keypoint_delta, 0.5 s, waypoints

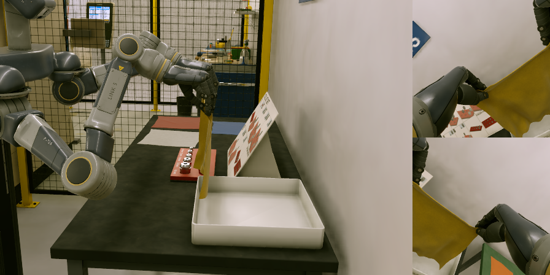R 8 221 1039, 43 90 2, 90 -43 5, 0, tips 16 45 123, 22 53 127, 5 46 126, -12 47 122, -28 49 110. L 16 225 1240, 42 91 -4, -90 42 11, 0, tips 18 -39 126, 24 -52 126, 6 -48 125, -11 -43 56, -22 -42 51. Base. Camera 554, 1 27 96, 100 -2 0

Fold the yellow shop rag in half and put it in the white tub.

R498500500t505534479i496474487m500489493r500500500l500500500 L498499500497503501505499500t499481493i497511496m499506497r500500500l500501501 B500500500
